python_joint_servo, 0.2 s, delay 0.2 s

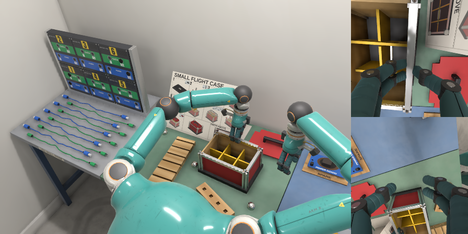R joints 145 87 -94 113 119 -96 -109, 427 -249 248, 0 0 -100, -97 26 0, 45, tips 0 -32 145, 12 30 146, -12 30 147. L joints 126 33 -82 65 -76 96 56, 568 7 142, -5 6 -100, 100 -5 -6, 6, tips 0 12 144, 12 -11 146, -12 -11 146. Torso joints 387. Base. Camera -337 -371 1124, 60 47 -65, 52 -84 -12
right.servo_j([2.535, 1.520, -1.635, 1.978, 2.082, -1.671, -1.906])
right.gripper.move(0.045)
right.move_thumb(0.000, -0.032, 0.145)
right.move_index(0.012, 0.030, 0.146)
right.move_middle(-0.012, 0.030, 0.147)
left.servo_j([2.200, 0.574, -1.428, 1.127, -1.322, 1.669, 0.974])
left.gripper.move(0.006)
left.move_thumb(0.000, 0.012, 0.144)
left.move_index(0.012, -0.011, 0.146)
left.move_middle(-0.012, -0.011, 0.146)
torso.move(0.387)
base.move(0.000, 0.000, 0.000)

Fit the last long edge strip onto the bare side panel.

right.servo_j([2.535, 1.521, -1.635, 1.978, 2.082, -1.671, -1.907])
right.move_thumb(0.000, -0.031, 0.145)
right.move_index(0.012, 0.031, 0.146)
left.servo_j([2.175, 0.593, -1.417, 1.156, -1.323, 1.631, 0.981])
left.gripper.move(0.000)
left.move_thumb(0.000, -0.011, 0.132)
left.move_index(0.012, 0.008, 0.137)
left.move_middle(-0.012, 0.007, 0.137)
